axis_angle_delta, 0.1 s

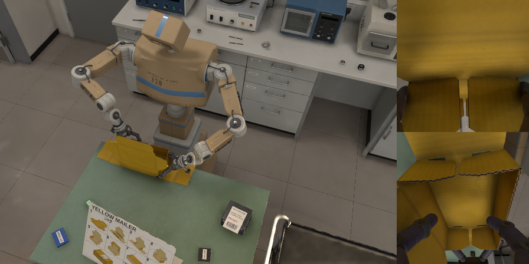R 432 -65 956, 9 43 -90, -98 19 -1, 67, tips 0 -43 146, 0 41 147. L 436 92 877, -1 -75 -66, 100 -1 0, 126, tips 0 81 142, 0 -77 144. Base. Camera 1348 584 2506, -58 -19 -79, -32 95 1

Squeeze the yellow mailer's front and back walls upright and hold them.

right position: 0.1 0.3 3.0; rotation: 0.48 -0.16 -0.86 9.3; gripper: 6.6; thumb: 0.0 0.1 0.0; index: 0.0 0.0 0.0
left position: 0.0 0.0 0.0; rotation: 0.23 0.41 -0.88 0.1; gripper: 12.6; thumb: 0.0 -3.0 0.9; index: 0.0 4.7 0.8
base: 0.0 0.0 0.0
